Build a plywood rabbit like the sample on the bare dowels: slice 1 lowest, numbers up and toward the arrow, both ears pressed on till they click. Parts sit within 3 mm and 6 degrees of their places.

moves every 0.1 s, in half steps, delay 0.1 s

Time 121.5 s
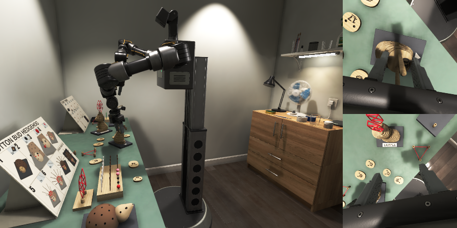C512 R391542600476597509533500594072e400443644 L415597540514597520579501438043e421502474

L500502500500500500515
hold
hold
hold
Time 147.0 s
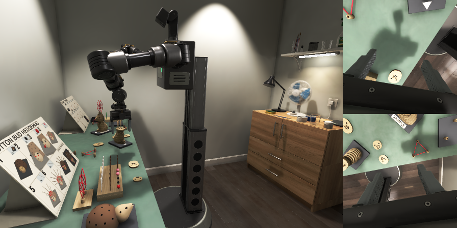C512 R393541599498600500466500594066e403450655 L429585499500600500583500556087e427491445

L540538443500426500500e543532440
L540538443500428500500
L542540441500428500500
L543542442500428500500
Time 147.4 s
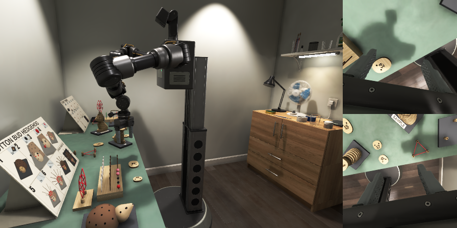C512 R393542600499600500466500594066e403450655 L437593487500600500543500590087e435497433

L545548441500428500500
L546552439500428500500
L550558437500428500500
L544554448500442500500
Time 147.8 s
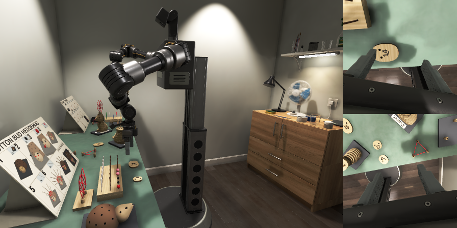C512 R393541600499600500466500594066e403450655 L447603474500600500491500600087e449505421

L532544462500460500500
L515524479500478500500
L505508494
hold
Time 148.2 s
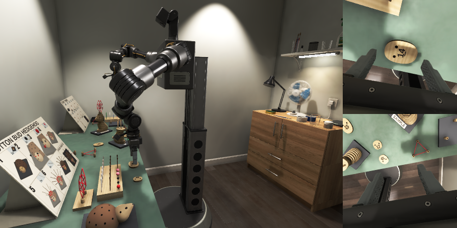C512 R393541599498600500466500594066e403450655 L452611467500600501465500594087e461510414

hold
L499522502e492508509
L496542502499500502500e494522516
L497540503
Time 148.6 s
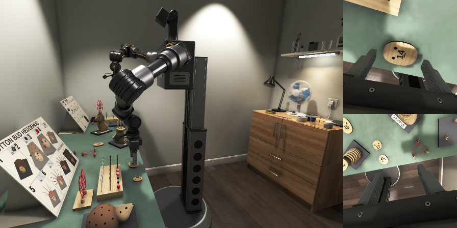C512 R393542600498600500466500594066e403450655 L452614467500600500465500594087e461511414

L499526502500500500472
L500512500
hold
hold
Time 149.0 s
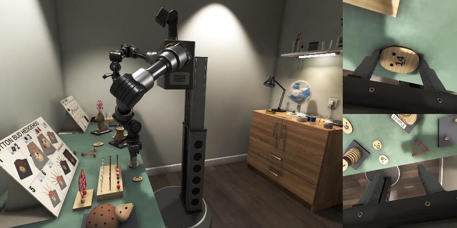C512 R393541599498600500466500594066e403450655 L452619468500600500465500594071e461515416

L500500500
hold
L499496502500500500490
L494478510500506500500
L486460522500518500500
L477446540500540500500
